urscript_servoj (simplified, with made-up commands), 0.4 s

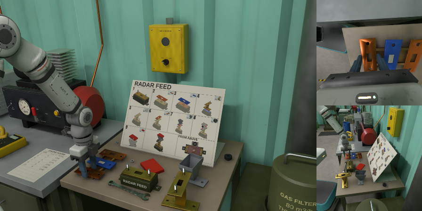R joints -17 24 125 0 30 86, 462 124 22, 1 1 -100, 94 35 1, 43. Torso joints 424. Camera 68 -677 612, 64 67 -38, 71 -71 -5
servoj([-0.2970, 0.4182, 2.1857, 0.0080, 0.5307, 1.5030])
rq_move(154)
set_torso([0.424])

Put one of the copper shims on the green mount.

servoj([-0.2847, 0.3780, 2.1878, 0.0078, 0.5683, 1.4911])
rq_move(180)
